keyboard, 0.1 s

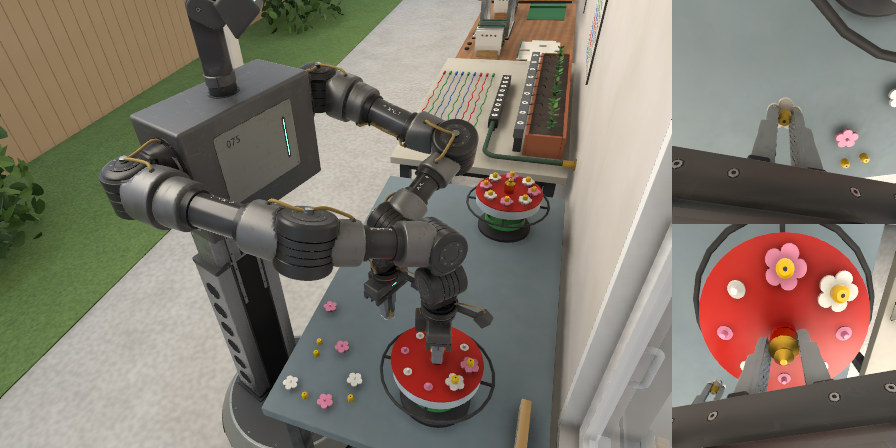R 129 837 602, 0 100 0, -17 0 -99, 29. L 40 916 790, 0 100 0, -72 0 -70, 14. Base. Camera 1805, -6 62 78, 100 10 0

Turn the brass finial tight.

R> e13 x29 L> x14
